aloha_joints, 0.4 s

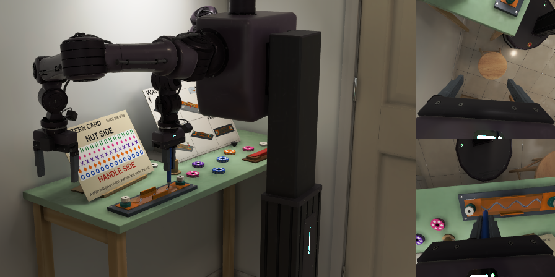R joints 98 19 -125 114 -56 -6 7, 355 -64 88, 0 1 -100, 11 99 1, 13. L joints 113 76 -125 111 -77 1 -139, 402 379 177, 0 0 -100, -99 -13 0, 100. Torso joints 801. Base. Camera -811 1548 732, 51 -82 -27, -85 -53 0
[1.979, 1.329, -2.174, 1.944, -1.345, 0.012, -2.426, 0.91, 1.705, 0.328, -2.187, 1.989, -0.985, -0.108, 0.131, 0.12, 0.801, 0.000, 0.000, 0.000]

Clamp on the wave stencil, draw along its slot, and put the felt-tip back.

[1.979, 1.329, -2.174, 1.944, -1.345, 0.012, -2.427, 0.91, 1.705, 0.351, -2.199, 2.030, -0.987, -0.134, 0.140, 0.00, 0.801, 0.000, 0.000, 0.000]
